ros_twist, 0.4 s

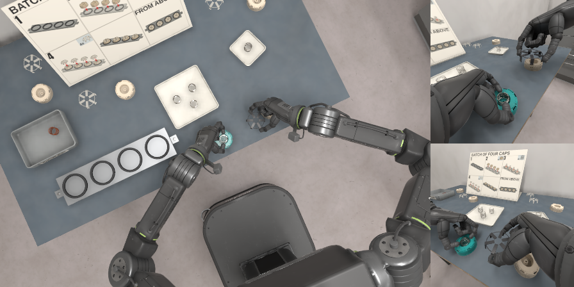R 476 -109 74, -7 64 -76, 99 12 0, 33, tips 13 7 105, 13 68 105, 6 38 53, -9 36 47, -18 35 43. L 464 -5 19, -23 -52 -82, -92 40 0, 15, tips 15 -19 90, 14 -57 91, 5 -37 55, -8 -35 49, -18 -34 44. Base. Camera 411 63 1149, 4 -3 -100, -39 -92 1

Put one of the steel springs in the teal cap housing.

right_twist: {linear: {x: 0.000, y: 0.000, z: 0.000}, angular: {x: 0.00, y: 0.00, z: 0.00}}
right_gripper: {position: 0.018}
right_thumb: {thumb_x: 0.000, thumb_y: 0.000, thumb_z: 0.000}
right_index: {index_x: 0.000, index_y: 0.000, index_z: 0.000}
right_middle: {middle_x: 0.000, middle_y: 0.000, middle_z: 0.000}
right_ring: {ring_x: 0.000, ring_y: 0.000, ring_z: 0.000}
right_little: {little_x: 0.000, little_y: 0.000, little_z: 0.000}
left_twist: {linear: {x: -0.002, y: 0.002, z: 0.025}, angular: {x: 0.00, y: 0.00, z: 0.00}}
left_gripper: {position: 0.019}
left_thumb: {thumb_x: 0.000, thumb_y: 0.000, thumb_z: 0.000}
left_index: {index_x: -0.001, index_y: -0.003, index_z: 0.001}
left_middle: {middle_x: 0.000, middle_y: 0.000, middle_z: 0.000}
left_ring: {ring_x: 0.000, ring_y: 0.000, ring_z: 0.000}
left_little: {little_x: 0.000, little_y: 0.000, little_z: 0.000}
cmd_vel: {linear: {x: 0.000, y: 0.000}, angular: {z: 0.000}}
